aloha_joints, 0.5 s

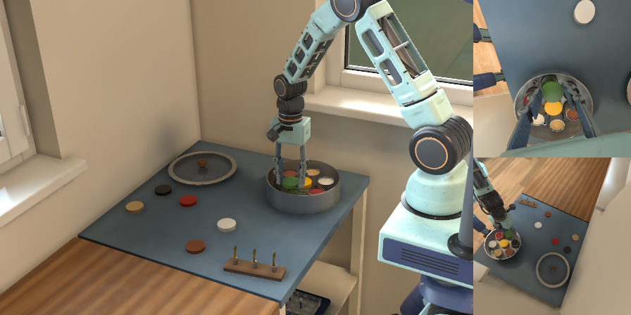R joints 8 32 -10 114 10 35 58, 459 -128 93, 1 0 -100, 99 13 1, 50. Torso joints 380. Base. Camera -254 1245 990, 48 -74 -47, -85 -52 -5
[0.147, 0.565, -0.175, 1.982, 0.168, 0.602, 1.012, 0.36, 0.380, 0.000, 0.000, 0.000]

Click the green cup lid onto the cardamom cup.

[0.146, 0.574, -0.173, 2.013, 0.173, 0.569, 1.012, 0.30, 0.380, 0.000, 0.000, 0.000]
